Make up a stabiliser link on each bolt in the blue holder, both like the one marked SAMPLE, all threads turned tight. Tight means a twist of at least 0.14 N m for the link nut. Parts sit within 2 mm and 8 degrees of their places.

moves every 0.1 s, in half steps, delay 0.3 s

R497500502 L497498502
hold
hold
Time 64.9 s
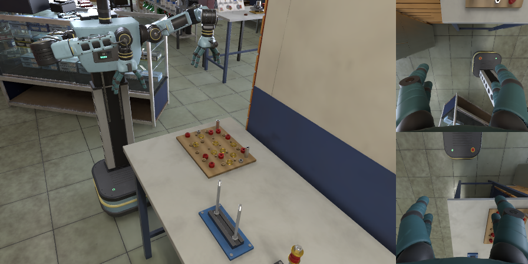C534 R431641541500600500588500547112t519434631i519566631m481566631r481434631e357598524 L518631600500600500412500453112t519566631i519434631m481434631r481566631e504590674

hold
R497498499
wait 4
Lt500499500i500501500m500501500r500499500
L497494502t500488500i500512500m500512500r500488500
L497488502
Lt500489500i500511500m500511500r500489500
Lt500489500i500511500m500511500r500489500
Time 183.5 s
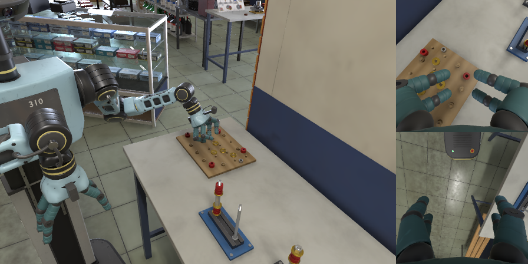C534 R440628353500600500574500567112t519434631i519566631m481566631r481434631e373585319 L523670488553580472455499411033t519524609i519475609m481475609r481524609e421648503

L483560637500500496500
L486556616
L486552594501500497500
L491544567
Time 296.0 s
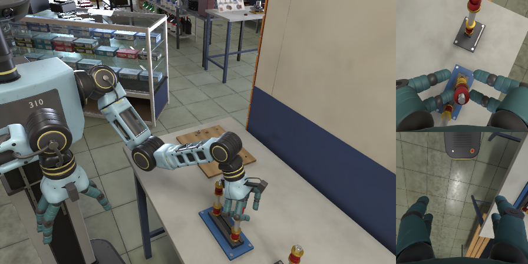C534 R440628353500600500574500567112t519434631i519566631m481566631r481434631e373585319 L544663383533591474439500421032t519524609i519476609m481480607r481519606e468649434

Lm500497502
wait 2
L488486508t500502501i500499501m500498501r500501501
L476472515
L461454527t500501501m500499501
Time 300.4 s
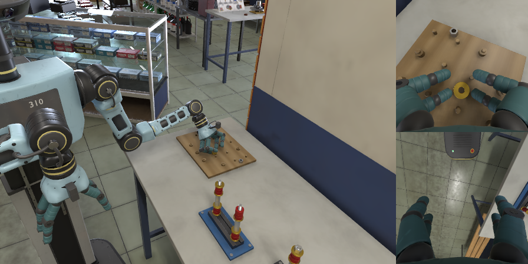C534 R440628353500600500574500567112t519434631i519566631m481566631r481434631e373586319 L532696496551578462441500420023t519519609i519480610m481480609r481519609e440663476

Lt500497498i500505497m500508496r500492496
Lm500509496r500492496
Lt500497499i500504498m500509495r500491496
Lt500498499i500503498m500510495r500490495
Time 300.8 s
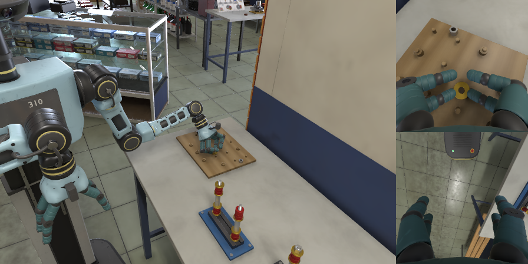C534 R440628353500600500574500567112t519434631i519566631m481566631r481434631e373586319 L532696496551578463441500420013t519514608i519486608m481482609r481517609e440663476

Li500503498m500510494
Lt500499499m500511494r500489494
Lt500499499i500502499m500512493r500488493
Lt500498499i500502499
Li500502499m500513492r500487492
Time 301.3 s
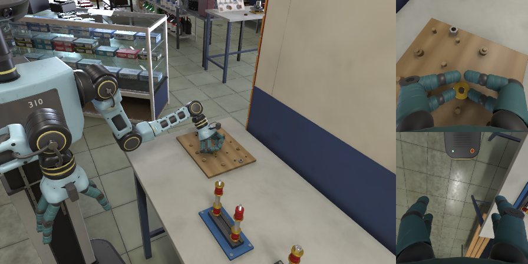C534 R440628353500600500574500567112t519434631i519566631m481566631r481434631e373586319 L532696496551578463441500420002t519510606i519492605m481483610r481517609e440663476

L497500499i500502499
L497486499m500514491
L498468494
L499448477499502498500
L502432451r500486491
L503424420500506500500
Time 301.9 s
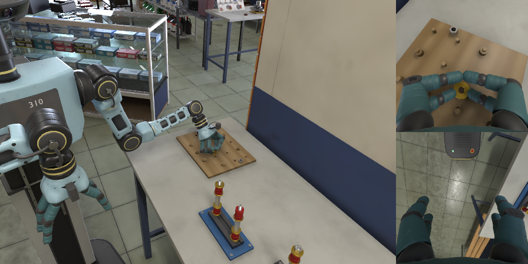C534 R440628353500600500574500567112t519434631i519566631m481566631r481434631e373586319 L532695496550578463441500420000t519508605i519494604m481483610r481517610e440663476

L507418391500506500500
L508416371500508500500
L510414356499508498500
L511414346499508498500
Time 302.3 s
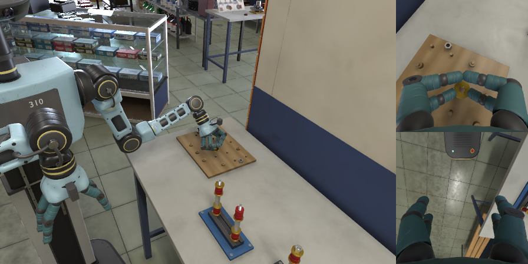C534 R440628353500600500574500567112t519434631i519566631m481566631r481434631e373586319 L532685488550578462439500420000t519508605i519494604m481483610r481517610e440663474

L511416342497508499500
L509420340498508501500
L511422339497510499500
L512424336499510498500
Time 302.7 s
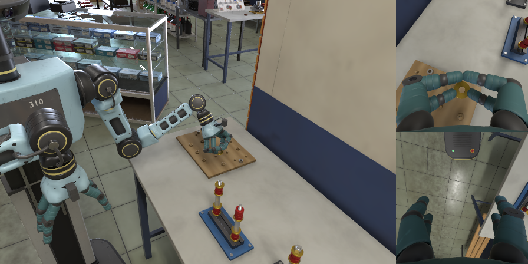C534 R440628353500600500574500567112t519434631i519566631m481566631r481434631e373586319 L535672465549578461437501423000t519508605i519494604m481483610r481517610e442664468

L512426336499510498500
L511430334499508498500
L511434334497508499500
L511440332497510499500
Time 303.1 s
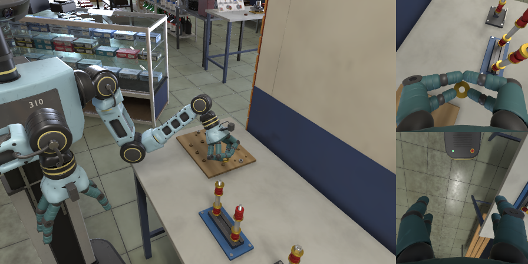C534 R440628353500600500574500567112t519434631i519566631m481566631r481434631e373585319 L537659437547578458433501426000t519508605i519494604m481483610r481517610e451663458

L511446332
L511458339499510498500
L509470350499508498500
L505490371499508498500
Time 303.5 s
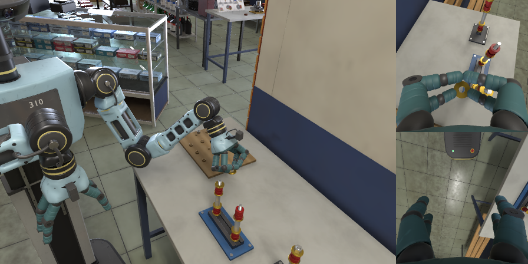C534 R440628353500600500574500567112t519434631i519566631m481566631r481434631e373585319 L540650410544578456429500429000t519508605i519494604m481483610r481517610e459658447

L504508395
L502524428499504498500
L501530457
L499524479
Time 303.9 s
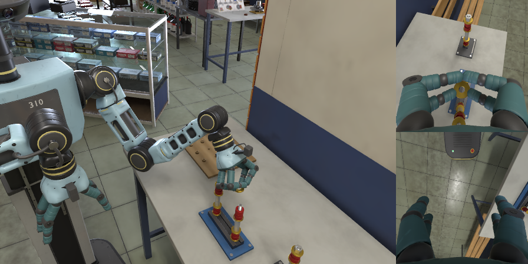C534 R440628353500600500574500567112t519434631i519566631m481566631r481434631e373585319 L541647391543578455427500432000t519508605i519494604m481483610r481517610e463654439

hold
hold
hold
hold
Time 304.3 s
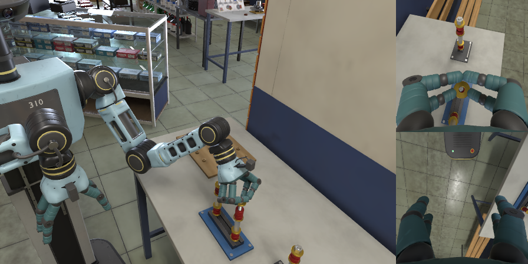C534 R440628353500600500574500567112t519434631i519566631m481566631r481434631e373585319 L542651383543578454426501433000t519508605i519494604m481483610r481517610e462653436

L498500501
L499502503
L499506506
L499508506
L498508504
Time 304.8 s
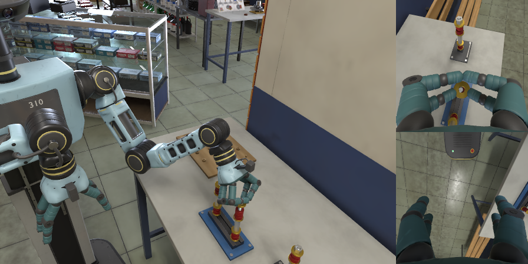C534 R440628353500600500574500567112t519434631i519566631m481566631r481434631e373585319 L542652383543578454426500433000t519508605i519494604m481483610r481517610e462654436

L498508501
L497510499
L497514499
L498520501
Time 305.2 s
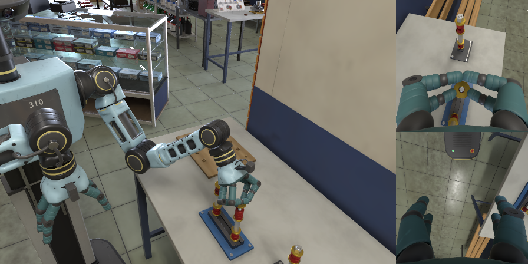C534 R440628353500600500574500567112t519434631i519566631m481566631r481434631e373585319 L542653384543578454426500433000t519508605i519494604m481483610r481517610e461654436

L497520502
L497518502
L497512499t500504501i500496502m500508494r500491494
Lt500511504i500487505m500499499r500501498
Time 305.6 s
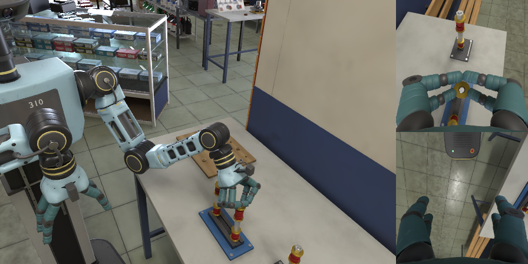C534 R440628353500600500574500567112t519434631i519566631m481566631r481434631e373585319 L542656383543578454426500433000t519508605i519494604m481483610r481517610e461655437

Lt500516504i500482506m500492500r500508500
Lt500514503i500484504m500491500r500510500
Lm500491501
L497498502i500495501m500496501r500504501
